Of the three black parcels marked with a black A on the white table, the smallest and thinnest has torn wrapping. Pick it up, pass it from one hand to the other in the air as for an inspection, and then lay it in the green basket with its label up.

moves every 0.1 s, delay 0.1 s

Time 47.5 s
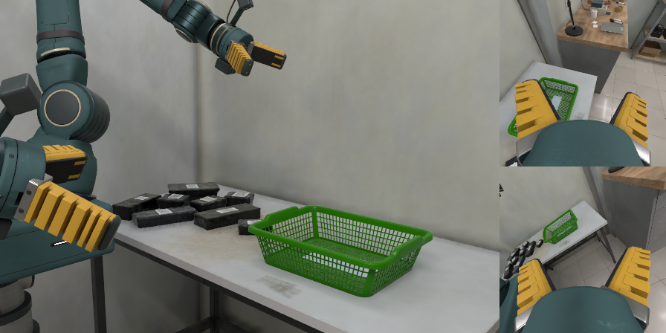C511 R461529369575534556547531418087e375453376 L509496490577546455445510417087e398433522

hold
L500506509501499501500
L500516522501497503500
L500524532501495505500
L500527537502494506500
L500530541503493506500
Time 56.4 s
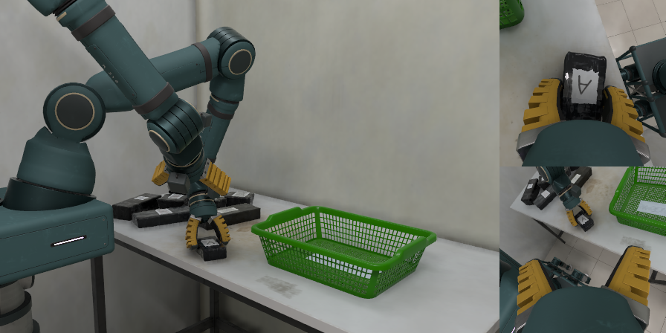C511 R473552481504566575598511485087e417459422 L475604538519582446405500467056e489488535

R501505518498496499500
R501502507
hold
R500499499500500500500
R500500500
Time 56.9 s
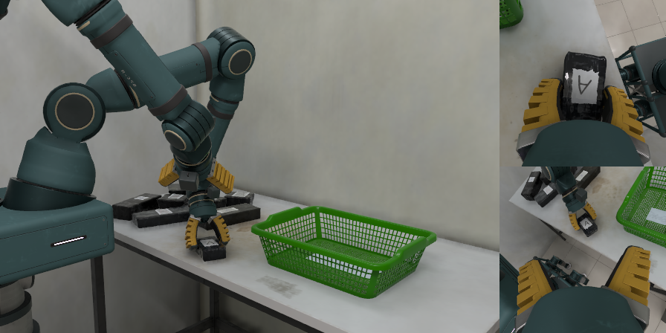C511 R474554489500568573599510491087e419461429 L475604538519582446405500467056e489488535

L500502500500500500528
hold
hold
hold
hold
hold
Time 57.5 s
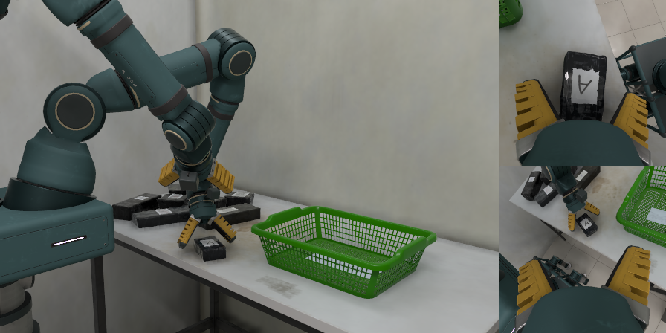C511 R474554489500568573599510491087e419461429 L475604538519582446405500467087e489489535

R500504505499498500500 L499491503
R501510515498495499500 L497476508
R502516524497493498500 L496464514
R502520529497491498500 L497458517499500500500e484466495
R502522531497491498500 L498455517498500500500e482466493
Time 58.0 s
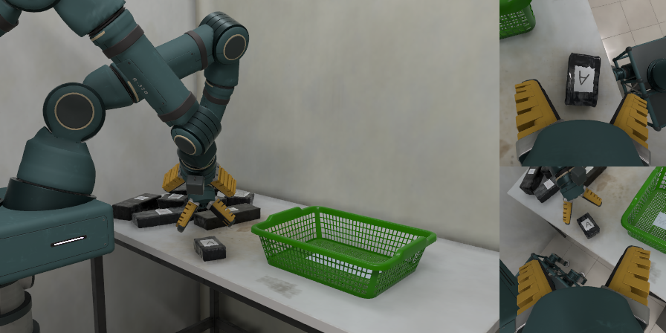C511 R475559497495571570600508499087e422465434 L474592543519582446406501467087e485480534

R503523532496490497500 L500455517e480466493
R502522532496490497500 L502455518498500499500e479468494
R502521532497491497500 L504455518497501499500
R503522532497491497500 L505454518
R503521530497491497500 L506454517498500500500
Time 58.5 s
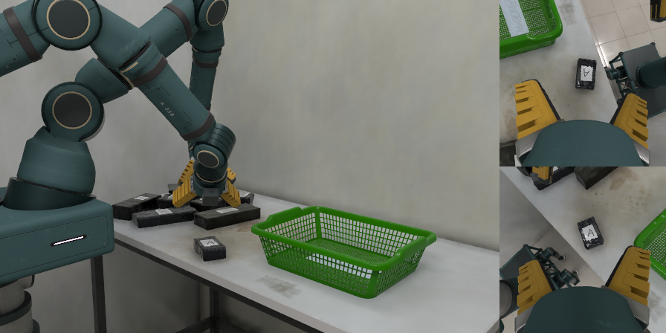C511 R477572515485576564598504518087e428477451 L475567552520580443405500467087e474462531

R502518526497492497500 L505457516498500499500
R502516522498493497500 L504462515498500499500
R502513518499495497500 L504469513498500500500
R501511515499496498500 L504475510
R501507510499497499500 L502484506
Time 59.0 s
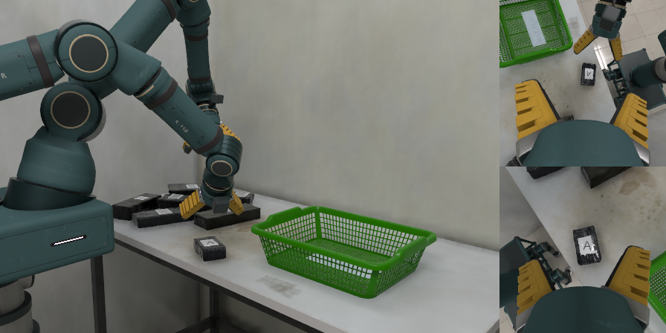C511 R478581527481579558595500531087e430490464 L477547560520578441406500467087e462450529

L501493503
hold
hold
hold
R500512501
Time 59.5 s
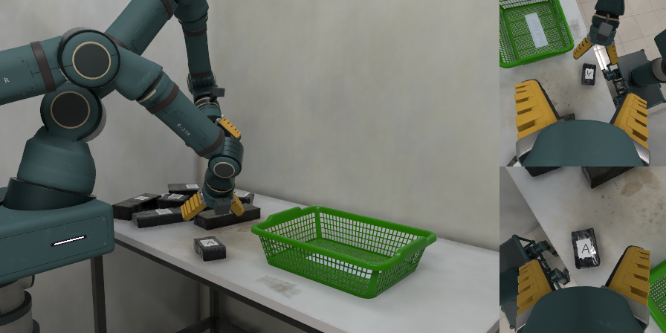C511 R478582529480580557594500533087e430493466 L478544561520578441406500467087e460449528

R500525501500499500500
R500533501500498500500
R500532501500498500500
R500528500
R500522500500499499500
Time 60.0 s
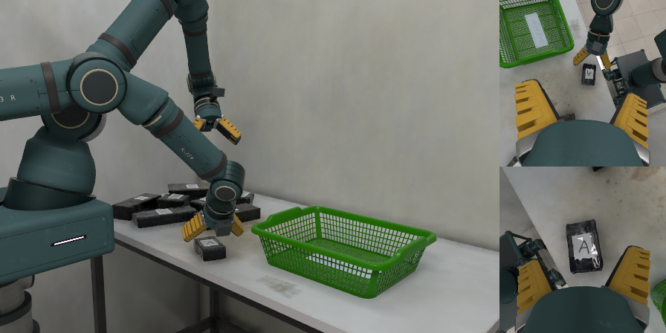C511 R478596530478580556594501535087e432504467 L478544561520578441406500467087e460449528

R500518500
R500512500
R500507500500500500500
hold
hold
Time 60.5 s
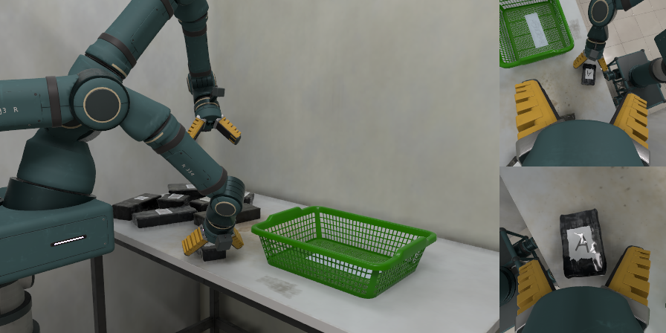C511 R478603530478580556593500536087e433511468 L478544561520578441406500467087e460449528

hold
R500500500500500500460
R500500500500500500460
R500500500500500500460
R500500500500500500460
R500500500500500500460
R500500500500500500490
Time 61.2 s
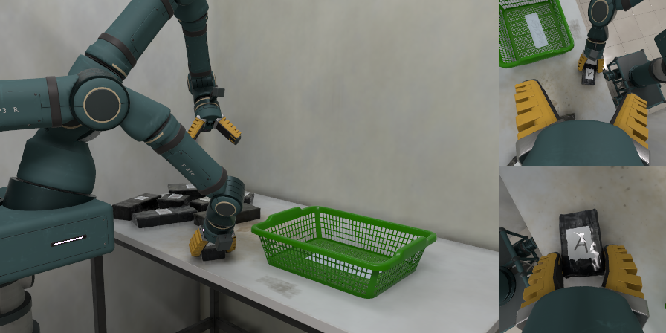C511 R478603530478580556593500536057e433511468 L478544561520578441406500467087e460449528

R500490500500500500490
R500473500500500500490
R501458501500501500500e494466501
R502451503
R505449506500501500500
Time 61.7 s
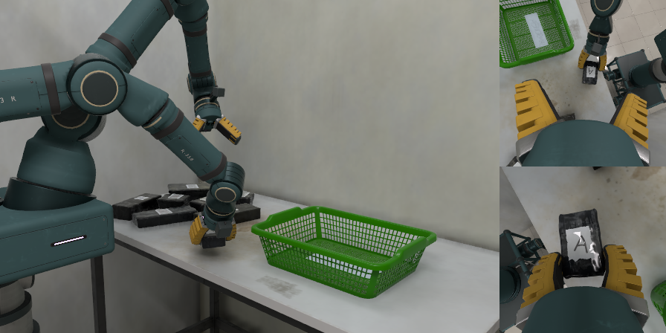C511 R478593530479580556594500535056e431502468 L478544561520578441406500467087e460449528

R509450509
R511454511500501501500
R512460512 L500500500
R512467511501501500500
R509475509
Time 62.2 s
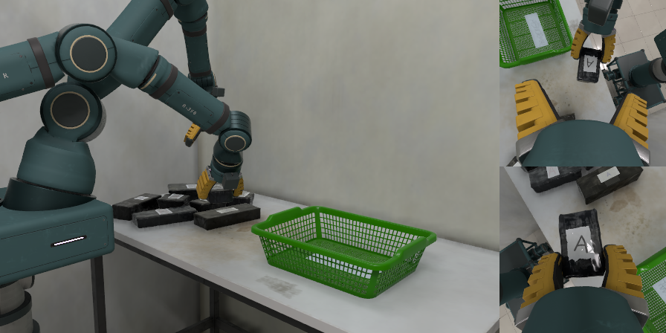C511 R483567534480580556594500534056e427491469 L478544561520578441406500467087e460449528

R506484506500501500500
R503493503
hold
R500500499
hold
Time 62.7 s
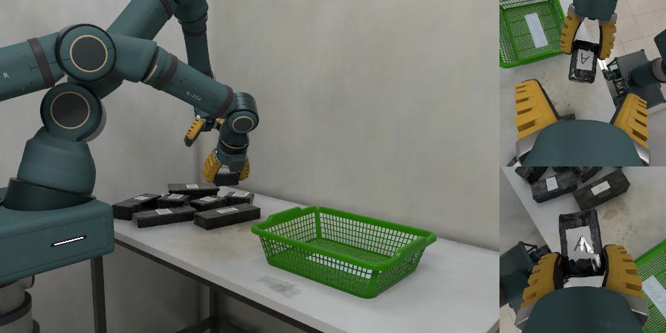C511 R486559537480580557595500532056e427491471 L478544561520578441406500467087e460449528

hold
L504513490
L507526480
L508529478
L507526481
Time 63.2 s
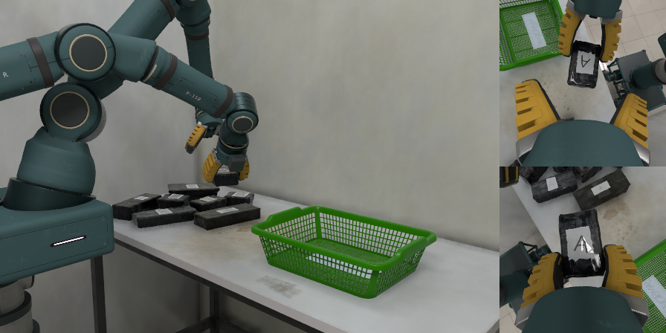C511 R486559537480580557595500532056e427491471 L479550557520578441406500467087e462450528

L505520485
L504515488
L502508494
hold
hold
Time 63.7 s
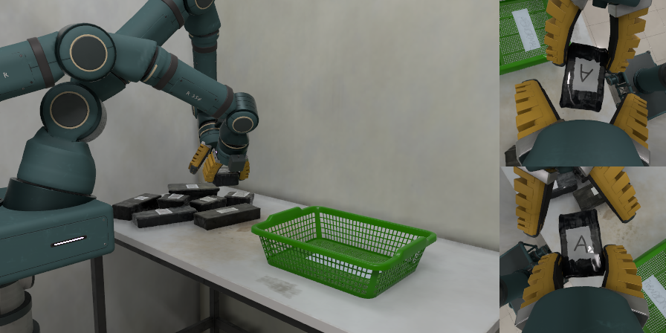C511 R486559537480580557595500532056e427491471 L482560549520578441405500467087e468454527

L500499500500500499460
L501500500500500500460
L500500500499500500460
hold
L500500500500500500460
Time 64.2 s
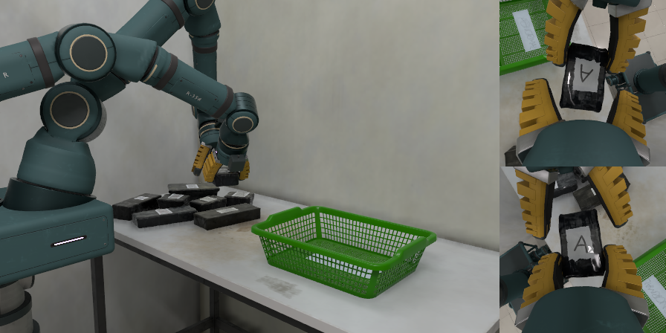C511 R486559537480580557595500532056e427491471 L482559549521577440405500467067e468454527

L500500500500500500460
L500500500500500500490
L500500500500500500490
L500500500501500500490
hold
hold
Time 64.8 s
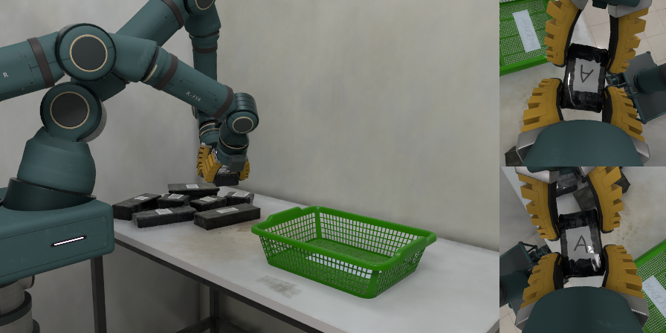C511 R486559537480580557595500533056e427491470 L482560549521578440405500468056e468454527

L499500501500500500500
hold
L500500500
hold
hold
R500500500500500500529
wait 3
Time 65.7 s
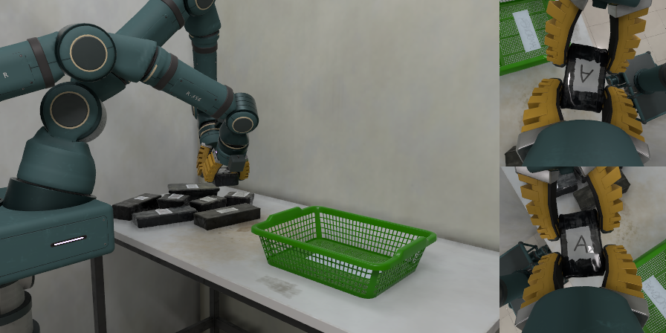C511 R486559537480580557595500533056e427491470 L482560549521578440405500468056e468454528

hold
hold
R501498498
R504486490
R506472480 L502500499
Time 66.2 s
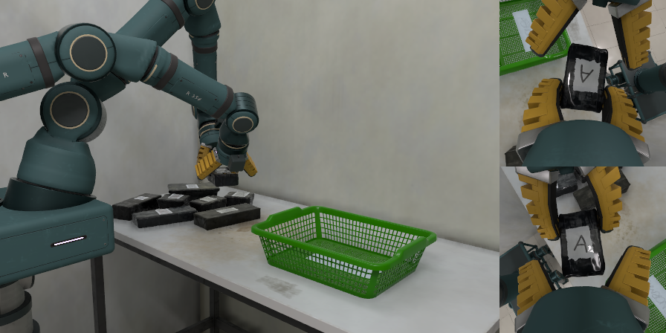C511 R486559537480580557595500533087e427490470 L482560549520578441405500468056e468454527

R504465470500502500500 L511501495500497500500
R500466463500504500500 L521501491500494500500
R492472457500506500500 L532502486500491500500e506499489
R484481455500508501500 L540503483500489500500
R478488454500508501500e478457471 L544503481500488500500
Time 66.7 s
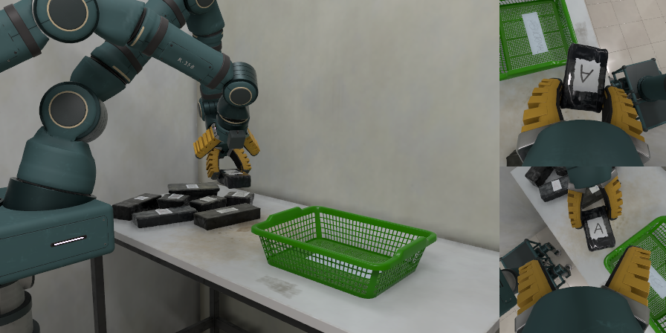C511 R486543520484580558596499527087e422472458 L491560546525578442408500460056e469454525

R474494454499508500500 L544503481500488499500
R472496455499508500500 L543504481500488499500
R472496455500508501500 L545505481500487500500
R475497458500508501500 L545506481501487500500
R478497463500507500500 L545507481501488499500
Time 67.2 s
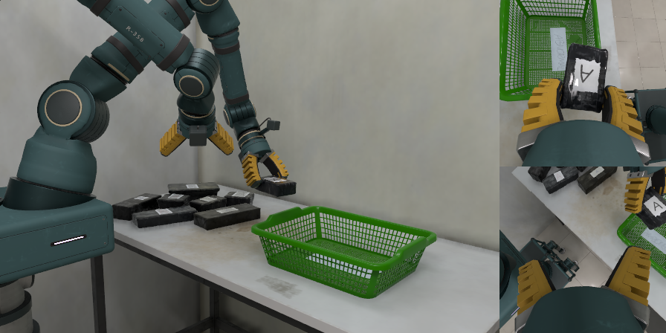C511 R473539497493580560599500512087e409451442 L512562536536577448418499442056e473455518

R483497472499505500500 L543509482500488499500
R488498479499503501500 L543510482500487500500
R494500488 L543513482500487500500
R498500496 L541514483500488499500
R500500501500500500500 L536515485500490499500
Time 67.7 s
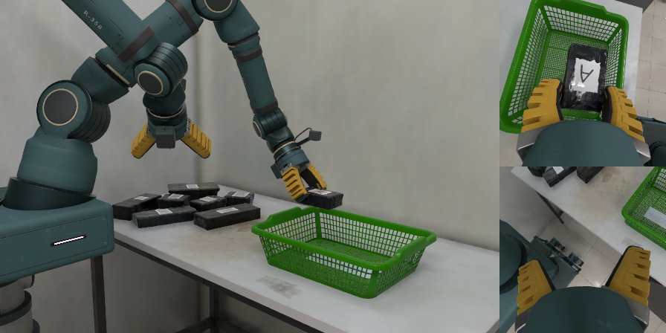C511 R463537481499580560600500502087e401444432 L538568524548578459436499423056e481460510

R500500501 L530514488501491500500e515516485
L523512490501492500500e512514487
L517508493500494500500e508510492
L509504497
L503502500
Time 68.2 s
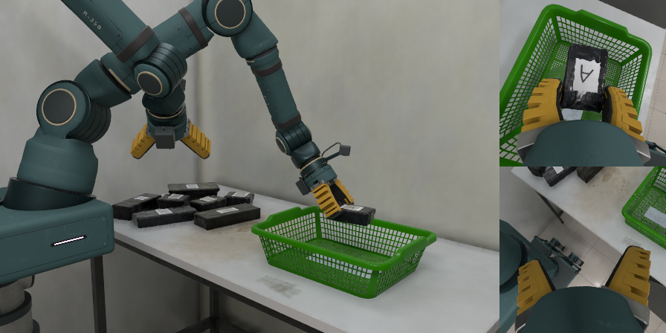C511 R463537481499580560600500502087e401444432 L553575517553578467447500415056e488468503

L500500500
hold
hold
hold
L500517500
L500533500
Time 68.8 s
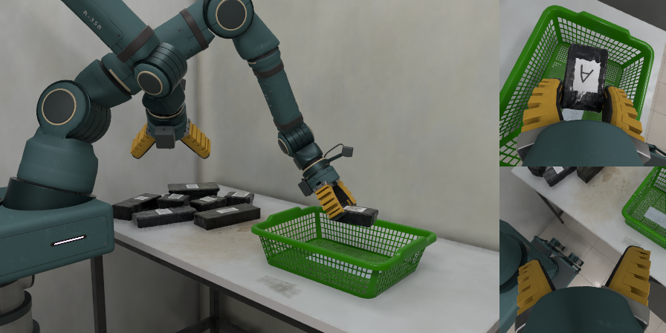C511 R463537481499580560600500502087e401444432 L554575517554578468449500414056e488469503

L501542500
L500541500
L499536500
L499530501
L500522500
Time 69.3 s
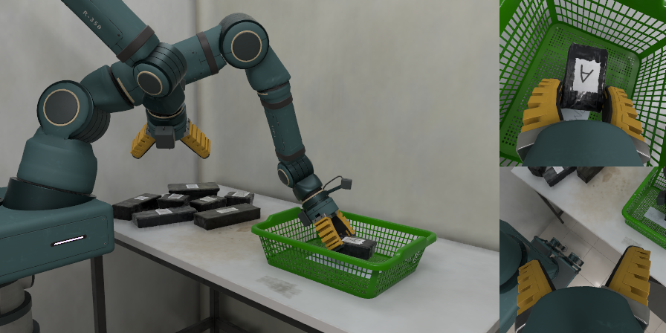C511 R463537481499580560600500502087e401444432 L554596517554578467449499414056e497485503

L500515500
L500506500
hold
L499500500
hold
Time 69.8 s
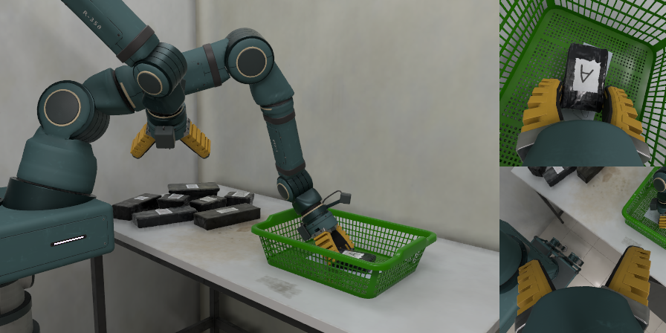C511 R463537481499580560600500502087e401444432 L554602517554578467449500414056e499491504

L500500500500500500528
hold
hold
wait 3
L500498500
L499485501e496488496
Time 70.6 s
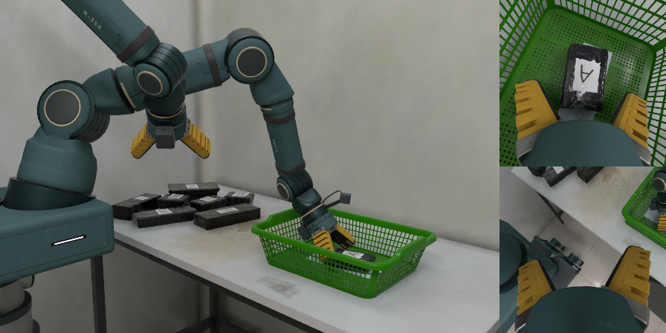C511 R463537481499580560600500502087e401444432 L554602517554578467449500414087e499491504

L498470501
L496458501
L493454502
L489454500
L484457497
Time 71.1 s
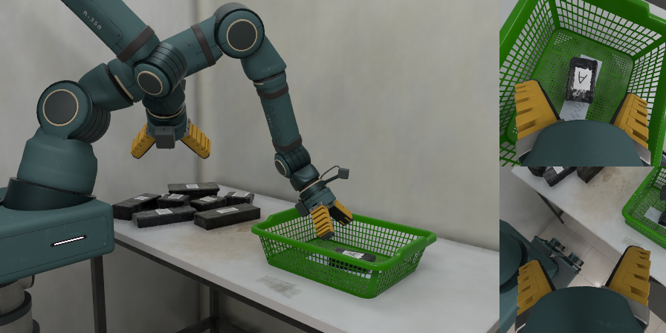C511 R463537481499580560600500502087e401444432 L552585517554578468449500414087e492476503

L478459495
L473463494
L472467493
L473473493
L477478494
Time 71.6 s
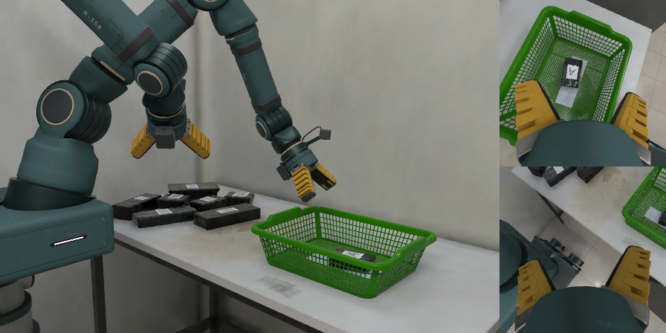C511 R463537481499580560600500502087e401445432 L540564515554578468449500414087e475454507

L483484496
L491491497
L497497499
hold
hold
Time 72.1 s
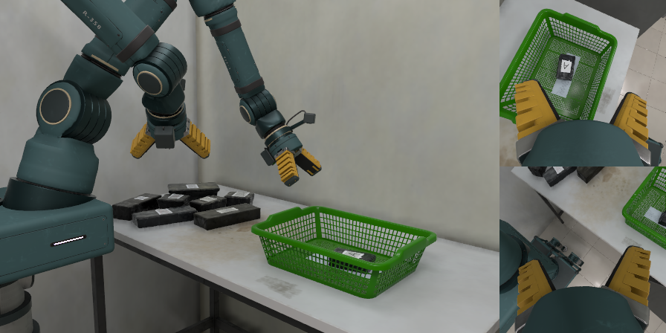C511 R463537481499580560600500502087e401444432 L532556513554578468449500414087e465446510

hold
hold
hold
hold
hold
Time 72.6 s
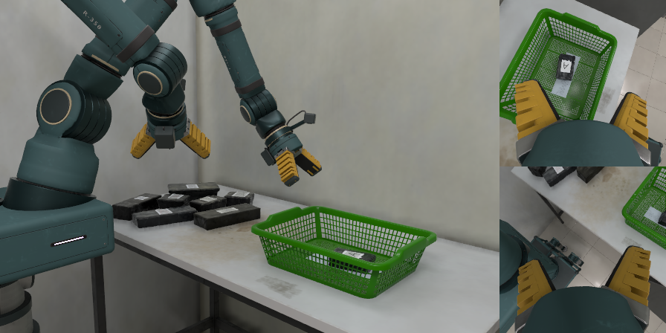C511 R463537481499580560600500502087e401444432 L532556513554578467449500414087e465446510

hold
hold
hold
hold
hold
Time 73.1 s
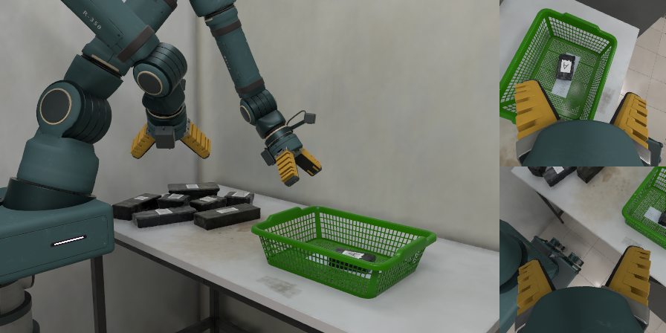C511 R463537481499580560600500502087e401444432 L532556513554578467449500414087e465446510

done
